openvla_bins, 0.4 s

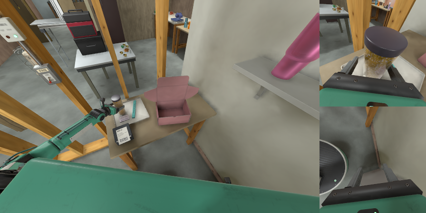R 397 493 626, 24 32 92, 86 -50 -5, 62. L -347 -12 889, 32 -34 88, 93 28 -23, 87. Base. Head 7 50. Camera 1590, 0 -65 -76

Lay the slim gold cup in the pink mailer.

128 128 128 128 128 128 143 128 128 128 128 128 128 133 128 128 128 128 128
